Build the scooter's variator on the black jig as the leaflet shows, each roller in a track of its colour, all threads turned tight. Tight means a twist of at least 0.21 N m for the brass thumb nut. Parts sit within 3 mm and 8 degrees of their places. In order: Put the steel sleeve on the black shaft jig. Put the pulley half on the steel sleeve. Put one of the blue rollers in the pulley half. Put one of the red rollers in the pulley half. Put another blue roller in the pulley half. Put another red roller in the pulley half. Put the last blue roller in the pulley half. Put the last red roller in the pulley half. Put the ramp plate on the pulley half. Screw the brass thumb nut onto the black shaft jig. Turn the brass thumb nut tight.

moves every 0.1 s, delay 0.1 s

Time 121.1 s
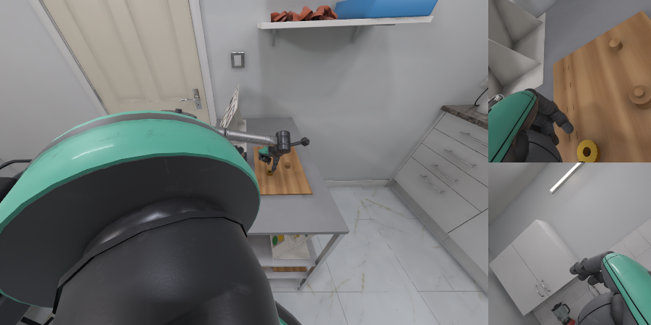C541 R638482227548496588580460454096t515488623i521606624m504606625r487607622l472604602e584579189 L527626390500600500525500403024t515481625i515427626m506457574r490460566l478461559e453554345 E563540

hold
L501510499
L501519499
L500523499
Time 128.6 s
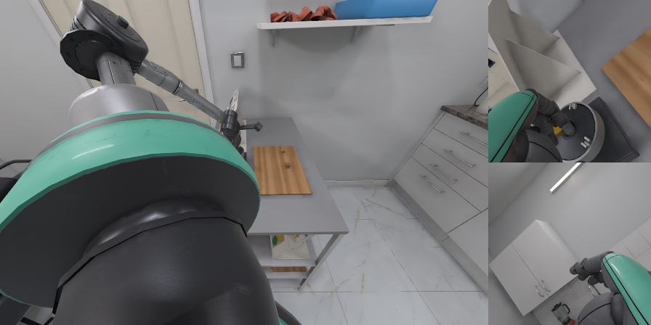C541 R638482227548496588580460454096t515488623i521606624m504606625r487607622l472604602e583580189 L487611401498600502499502400020t515480624i516432625m506457572r490459563l479461557e440507334 E563540

L486501503i498496500
L488501506i498494501r500501502
L490501509i498491501
L493501512i498489502
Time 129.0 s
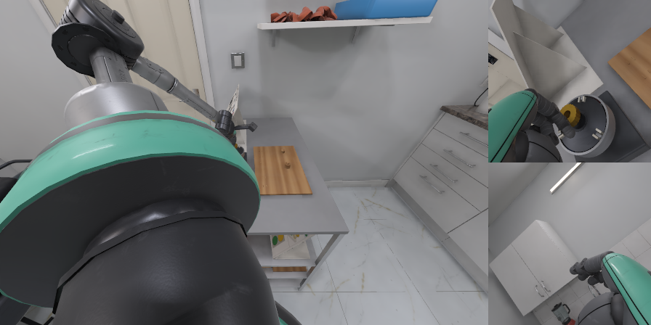C540 R638482227548496588580460454096t515488623i521606624m504606625r487607622l472604602e583580189 L483611402498600502499502400019t515480624i516435624m506457574r490460565l478461559e439505333 E563540

L498502514i498487502
L504502514i498485502
L509503512i499485502
L513502508i500489501
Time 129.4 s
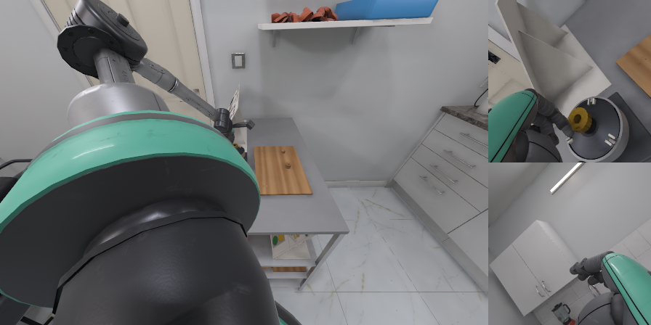C540 R638482227548496588580460454096t515488623i521606624m504606625r487607622l472604602e584580189 L481611406497600502500502400022t515480624i514430625m506457574r490460566l479461559e441506334 E563540

L514501504
L512500500i501501500
L511499496i501504500
L508500493i501506500
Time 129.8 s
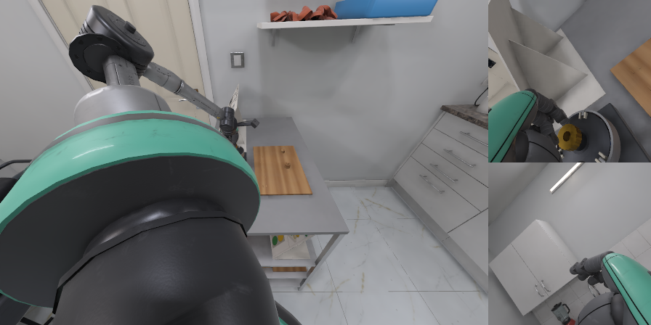C541 R638482227548496588580460454096t515488623i521606624m504606625r487607622l472604602e583580189 L486611408497600502499502400028t515480624i514418626m506457574r490460566l479461559e441509335 E563540

L508501491i501508499
L504501489i501510499
L501500487i501512499
L496500487i500512499
